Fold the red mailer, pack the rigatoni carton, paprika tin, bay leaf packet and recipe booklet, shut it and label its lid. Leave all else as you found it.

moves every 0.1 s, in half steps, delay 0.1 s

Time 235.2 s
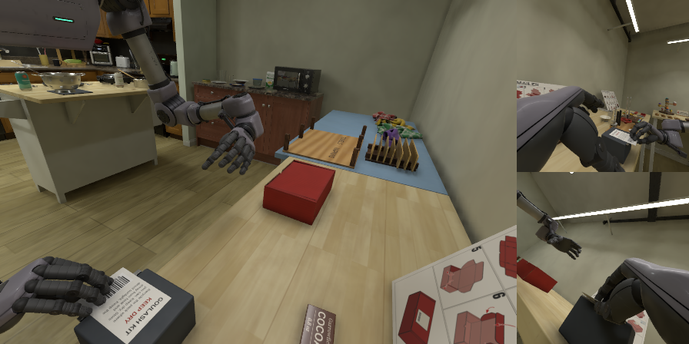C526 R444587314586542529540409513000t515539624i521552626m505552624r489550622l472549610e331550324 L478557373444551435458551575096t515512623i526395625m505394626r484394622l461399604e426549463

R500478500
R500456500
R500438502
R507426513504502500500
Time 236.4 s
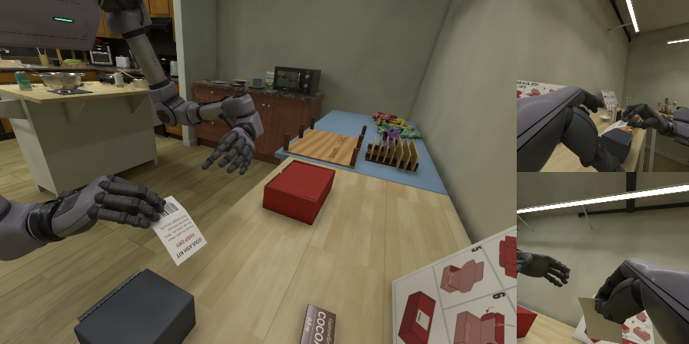C526 R463561340591533526539410478000t515541623i521551625m505553624r489548620l472549610e338552364 L478557373444551435458551575096t515512623i526395625m505394626r484394622l461399604e426549463

R513494519
R500500498500500500500
Rt503509497
hold
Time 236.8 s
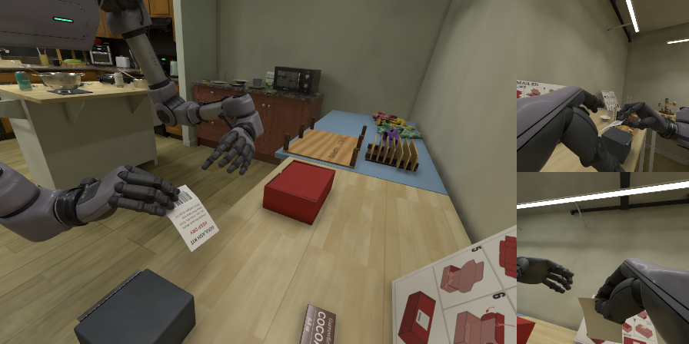C526 R464561343591532525538411475000t515541623i521551625m505553624r489548620l472549610e340551368 L478557373444551435458551575096t515512623i526395625m505394626r484394622l461399604e426549463

hold
R498500500
B501503500
B502509500
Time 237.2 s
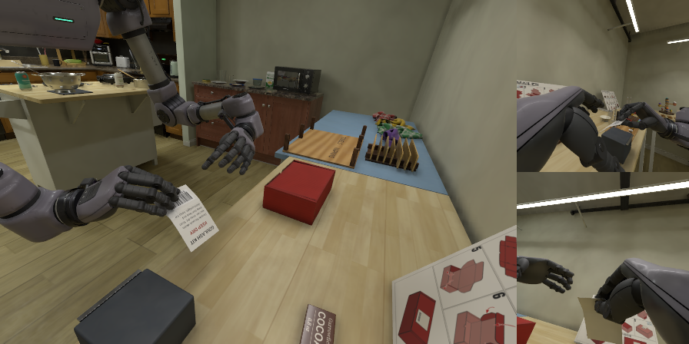C526 R464561343591532525538411475000t515540623i521551625m505552624r489548620l472549610e340551368 L478557373444551435458551575096t515512623i526395625m505394626r484394622l461399604e426549463

B505518500
B507528500
B510538500
B512546500
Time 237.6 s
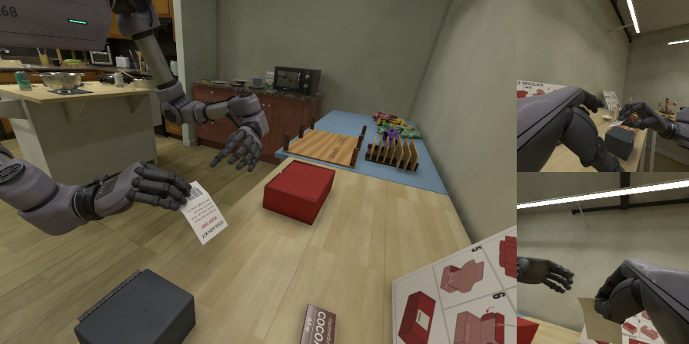C526 R470561349591532525538411475000t515540623i521551625m505552624r489548620l472549610e344551373 L484557379444551435458551575096t515512623i526395625m505394626r484394622l461399604e431549468

B514553499
B516560499
B517564499
B518568500
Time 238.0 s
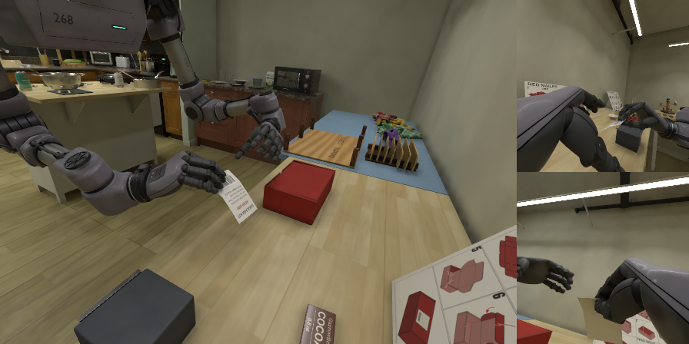C526 R488561368591532525538411475000t515540623i521551625m505552624r489548620l472549610e364551394 L502557399444551435458551575096t515512623i526395625m505394626r484394622l461399604e450549489

Rt502509497m500495498 B519569500
B519570500
B518569499
B517567499
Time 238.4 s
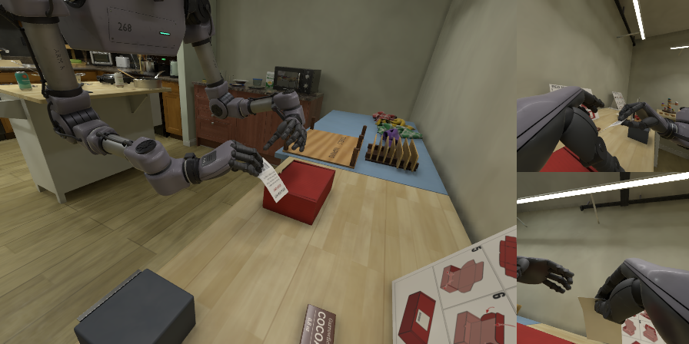C526 R506561388591532525538411475000t515540623i521551625m505552624r489548620l472549610e379551410 L520557418444551435458551575096t515512623i526395625m505394626r484394622l461399604e466549506

B517564499
B516560500
B515554500
B512545500
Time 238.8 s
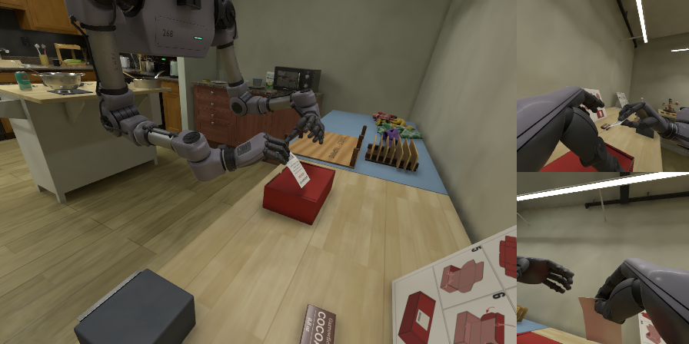C526 R525560408591532525538411475000t515540623i521551625m505552624r489548620l472549610e398551431 L538556438444551435459551576096t515512623i526395625m505394626r484394622l461399604e485549526

B510537500
B507529500
B505519500
hold
